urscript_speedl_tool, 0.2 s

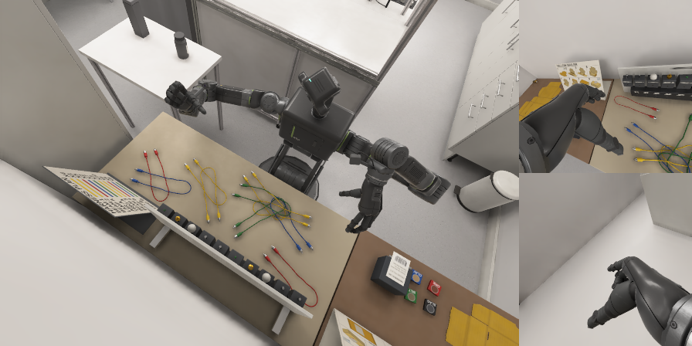R -159 578 523, 50 -47 -73, -60 -80 10, 72, tips 15 -12 123, 15 106 124, 6 44 74, -10 40 66, -21 39 60. L 342 717 229, -27 96 -2, -7 0 100, 96, tips 15 12 123, 21 -106 124, 4 -106 125, -13 -107 122, -28 -104 102. Base. Camera 1105, 8 89 44, 100 -9 0

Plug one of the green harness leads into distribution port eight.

speedl(in_tool([0.149, -0.063, -0.008, -0.35, 0.33, -1.64]), a=5) # right
rq_move(65) # right
set_thumb([0.000, 0.000, 0.000]) # right
set_index([0.000, 0.000, 0.000]) # right
set_middle([0.000, 0.000, 0.000]) # right
set_ring([0.000, 0.000, 0.000]) # right
set_little([0.000, 0.000, 0.000]) # right
speedl(in_tool([0.000, 0.000, 0.000, 0.00, 0.00, 0.00]), a=5) # left
rq_move(0) # left
set_thumb([0.000, 0.000, 0.000]) # left
set_index([0.000, 0.000, 0.000]) # left
set_middle([0.000, 0.000, 0.000]) # left
set_ring([0.000, 0.000, 0.000]) # left
set_little([0.000, 0.000, 0.000]) # left
set_base([0.000, 0.000, 0.00])
